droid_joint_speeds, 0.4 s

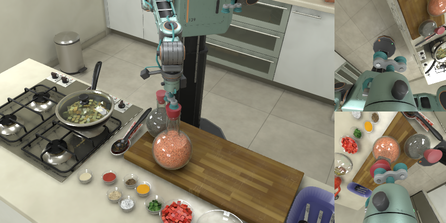R joints 116 4 -1 39 5 -76 71, 735 -303 296, 2 0 -100, -99 -17 -2, 0. L joints 158 -10 42 76 39 -78 4, 486 -19 493, 0 0 -100, 0 -100 0, 40. Torso joints 804. Camera 1607 -517 999, -75 17 -64, 21 98 1

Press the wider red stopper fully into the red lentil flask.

[0.08, -0.01, 0.00, 0.06, 0.01, -0.01, 0.00, 1.00, 0.02, 0.02, 0.02, 0.04, 0.01, 0.02, 0.01, 0.00, 0.001]
